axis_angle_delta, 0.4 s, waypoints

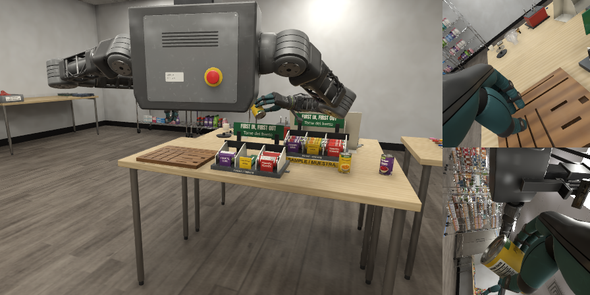R 503 -129 290, -7 95 -32, -81 14 57, 46, tips 15 16 124, 23 76 125, 5 76 125, -10 43 55. L 519 300 222, 10 -3 -99, -97 20 -10, 16, tips 15 -31 125, 24 -62 126, 6 -62 126, -10 -40 66. Base. Camera -834 -244 431, 95 21 -24, 21 -98 0

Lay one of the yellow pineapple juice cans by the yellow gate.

right position: 0.1 1.2 -4.9; rotation: -0.90 -0.38 0.20 26.5; gripper: 3.1; thumb: 0.4 4.8 -1.9; index: -0.1 -2.5 -0.6; middle: 0.0 -2.3 -0.8; ring: 0.0 0.0 0.0
left position: 0.0 0.0 0.0; thumb: 0.0 0.0 0.0; middle: 0.0 0.0 0.0; ring: 0.0 0.0 0.0
